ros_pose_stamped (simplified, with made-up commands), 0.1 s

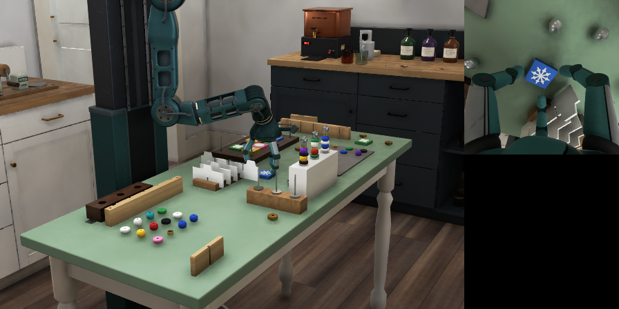R 272 224 38, 0 0 -100, 13 -99 0, 69, tips 0 -42 152, 37 21 152, -37 21 153. Base. Camera 1330 -1225 644, -61 74 -30, 77 63 -2
pose: {position: {x: 0.2716, y: 0.2243, z: 0.0378}, orientation: {x: 0.998, y: 0.067, z: 0.000, w: 0.001}}
gripper: {position: 0.0689}
thumb: {thumb_x: 0.0000, thumb_y: -0.0425, thumb_z: 0.1524}
index: {index_x: 0.0372, index_y: 0.0215, index_z: 0.1524}
middle: {middle_x: -0.0372, middle_y: 0.0215, middle_z: 0.1525}
base: {forward: 0.0000, left: 0.0000, turn_left: 0.000}

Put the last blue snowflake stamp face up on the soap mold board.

pose: {position: {x: 0.2711, y: 0.2243, z: 0.0245}, orientation: {x: 0.997, y: 0.071, z: -0.001, w: 0.001}}
gripper: {position: 0.0694}
thumb: {thumb_x: 0.0000, thumb_y: -0.0427, thumb_z: 0.1524}
index: {index_x: 0.0373, index_y: 0.0218, index_z: 0.1525}
middle: {middle_x: -0.0373, middle_y: 0.0218, middle_z: 0.1526}
base: {forward: -0.0001, left: 0.0000, turn_left: 0.000}
